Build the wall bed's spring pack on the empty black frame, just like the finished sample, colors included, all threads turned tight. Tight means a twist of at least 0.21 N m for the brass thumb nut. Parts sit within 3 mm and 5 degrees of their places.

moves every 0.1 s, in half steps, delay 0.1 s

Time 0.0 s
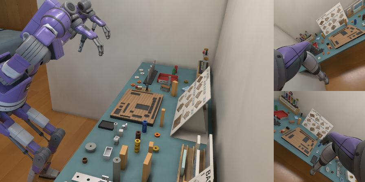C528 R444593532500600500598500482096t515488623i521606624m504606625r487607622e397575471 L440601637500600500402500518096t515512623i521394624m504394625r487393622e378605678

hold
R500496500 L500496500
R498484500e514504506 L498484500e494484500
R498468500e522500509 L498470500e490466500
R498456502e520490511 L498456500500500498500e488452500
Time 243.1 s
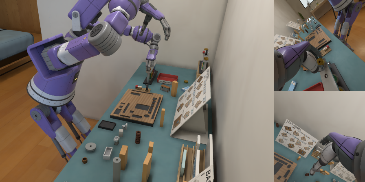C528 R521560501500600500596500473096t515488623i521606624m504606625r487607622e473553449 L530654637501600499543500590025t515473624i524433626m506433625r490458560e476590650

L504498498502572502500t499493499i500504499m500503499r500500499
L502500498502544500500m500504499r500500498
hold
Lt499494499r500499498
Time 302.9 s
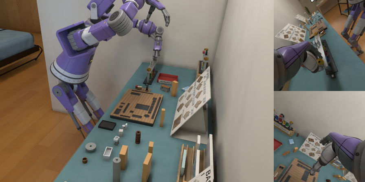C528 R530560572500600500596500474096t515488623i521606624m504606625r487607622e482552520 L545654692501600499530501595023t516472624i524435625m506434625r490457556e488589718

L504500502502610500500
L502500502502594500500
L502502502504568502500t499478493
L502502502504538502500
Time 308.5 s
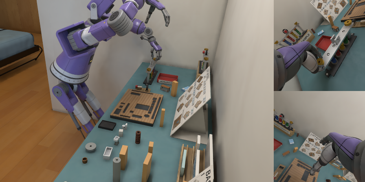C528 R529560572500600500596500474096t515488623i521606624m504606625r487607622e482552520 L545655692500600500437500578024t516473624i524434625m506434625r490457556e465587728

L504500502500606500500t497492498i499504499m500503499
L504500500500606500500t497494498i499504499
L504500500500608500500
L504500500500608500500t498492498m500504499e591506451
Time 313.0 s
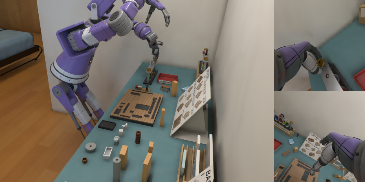C528 R530560572500600500596500474096t515488623i521606624m504606625r487607622e482552520 L546654692501600500464500407031t515477624i523431625m507431625r490459566e484590721

L500500502500516500500t501492499m499503499r500500499
L500500500500532500500t502478494i499509498m499510496r500500497
L500500500500556500500t504464486i498515495m499515493
L500500502500584500500t503467487r500500497
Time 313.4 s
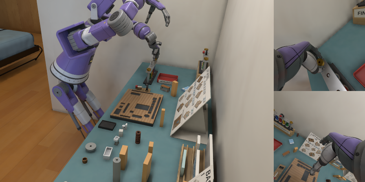C528 R530560572500600500596500474096t515488623i521606624m504606625r487607622e482552520 L545655691500600500448500414024t516474624i523434625m506434624r490459564e479589723

L500500502500602500500t502469488i498514495m500515494r500500497
Re500500500 L500500502500608498500t501472490i499513496m500513496e409490527
L500500502498604498500t500476492i499511497m500511497r500500497
L500500502498594500500t500481494i499508498m500508497r500499497
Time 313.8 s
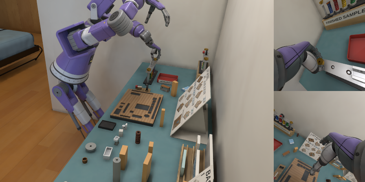C528 R530560572500600500596500474096t515488623i521606624m504606625r487607622e482552520 L545655691499600500405500469023t516473624i523435625m506435624r490459561e462587728

L500500502500586500500t499487497i499505499m500506498
L502500502498578498500t498493498i500502499m500503499r500499497
L502500502498576498500t498495499i500501499m500502499r500499498
L502500504498574498500t498495499m500502500
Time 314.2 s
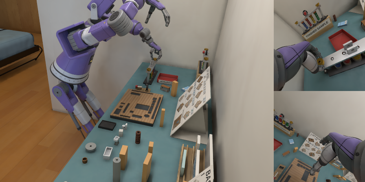C528 R530560572500600500596500474096t515488623i521606624m504606625r487607622e482552520 L545655692499600500404499529025t516474624i524434625m506434625r490458557e458584729

L502500502500574500500t498493498i499504499m500504499r500499500
L502500500500576500500t500487497i499508499m500507498
L500500500498580500500t501481494i499511497m500510496
L500500500498592500500
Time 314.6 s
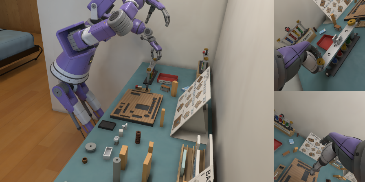C528 R530560572500600500596500474096t515488623i521606624m504606625r487607622e482552520 L545655692499600501433499575024t515473624i524433625m506435625r490457557e464586728

L500500500500602500500t501482495i499511497r500500499
L500500500500610498500t501485496i498510498m499509497
L500500500500610498500i498509498m499508497e595512461
L500500500500608500500t501487497i498507498m499507498
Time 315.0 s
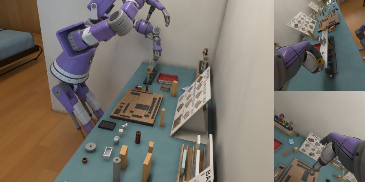C528 R530560572500600500596500474096t515488623i521606624m504606625r487607622e482552520 L545655692500600499500501600023t514472624i524433625m506435625r490457556e481589722

L500500500502608500500t501489498i499506499m500505499
L500502500502608500500t501491498i500505499e576504448
L500500502502604500500t501493498m501504498
L500500502502584500500t501495499i500504499m500503499
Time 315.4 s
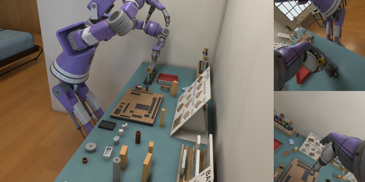C528 R530560572500600500596500474096t515488623i521606624m504606625r487607622e482552520 L545655691500600499570501571024t515473624i524433625m506435625r490457556e497590712

L500502502504558500500t500497499i499503499m500502499r500500501
L500500502502532500500t500498500i499502500r500501502
Li499503499r500501503
Lt501496499i500505499m500503499
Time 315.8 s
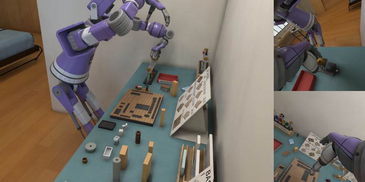C528 R530560572500600500596500474096t515488623i521606624m504606625r487607622e482552520 L545655691500600499591500542025t515473624i523432626m506434625r490458557e501591709

L500502502502500500500t501494499m500504499r500500501
Lr500500499
Lt501496499i499503499m500502499
L500500504500496500500t500499500i500501500m500501500r500500499
